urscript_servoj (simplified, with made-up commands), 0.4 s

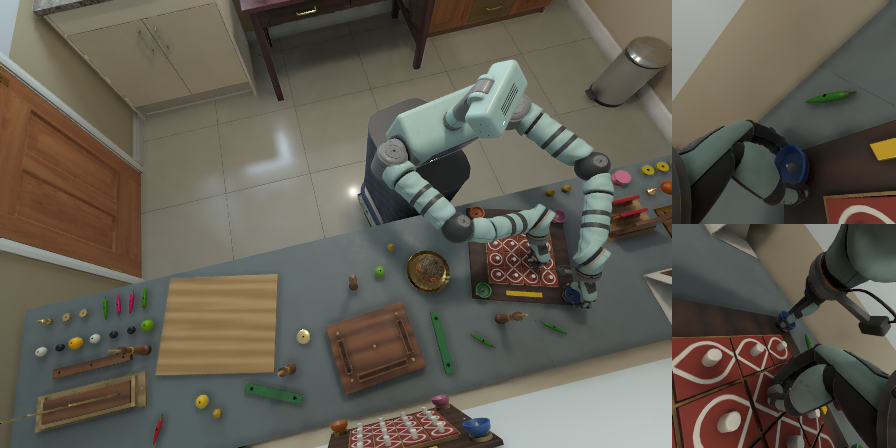R joints 112 14 -87 74 84 -94 120, 595 123 36, 4 -5 -100, 100 -2 4, 6, tips 13 27 105, 20 47 105, 6 45 105. L joints 99 47 -81 65 82 -63 69, 754 174 33, 1 -1 -100, -100 -2 -1, 44, tips 12 -9 104, 20 -66 105, 5 -65 105. Torso joints 112. Base. Camera 598 -556 1182, -34 8 -94, 39 92 -7
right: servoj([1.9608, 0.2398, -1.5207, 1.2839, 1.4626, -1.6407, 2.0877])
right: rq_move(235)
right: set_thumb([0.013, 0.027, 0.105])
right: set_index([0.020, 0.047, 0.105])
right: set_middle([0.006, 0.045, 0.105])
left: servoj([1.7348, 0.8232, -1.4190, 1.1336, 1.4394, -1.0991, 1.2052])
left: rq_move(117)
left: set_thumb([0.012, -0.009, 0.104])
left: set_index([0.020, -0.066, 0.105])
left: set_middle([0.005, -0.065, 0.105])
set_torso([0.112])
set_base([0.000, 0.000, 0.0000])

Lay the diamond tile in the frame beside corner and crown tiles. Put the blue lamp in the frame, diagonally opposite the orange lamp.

right: servoj([1.9670, 0.2425, -1.5156, 1.2853, 1.4709, -1.6471, 2.0860])
right: rq_move(218)
right: set_thumb([0.013, 0.025, 0.105])
right: set_index([0.020, 0.051, 0.105])
right: set_middle([0.006, 0.049, 0.106])
left: servoj([1.7507, 0.8243, -1.4554, 1.1337, 1.4511, -1.0777, 1.2091])
left: rq_move(100)
left: set_thumb([0.012, -0.006, 0.104])
left: set_index([0.020, -0.069, 0.105])
left: set_middle([0.005, -0.069, 0.105])
set_base([0.000, 0.000, 0.0003])
